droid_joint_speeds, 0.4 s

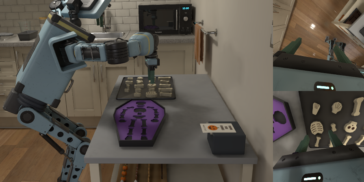R joints 136 65 -99 112 -84 90 -123, 477 -339 94, 0 0 -100, 19 98 0, 65. L joints 37 120 20 105 126 -103 23, 377 440 321, 0 0 -100, 0 -100 0, 110. Torso joints 313. Base. Camera -89 -1840 555, 29 91 -31, 95 -31 -3

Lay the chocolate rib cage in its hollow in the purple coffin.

[-0.18, 0.03, -0.06, 0.01, -0.15, -0.17, 0.04, 0.41, 0.00, 0.00, 0.00, 0.00, 0.00, 0.00, 0.00, 0.00, 0.000, 0.000, 0.000, 0.000]
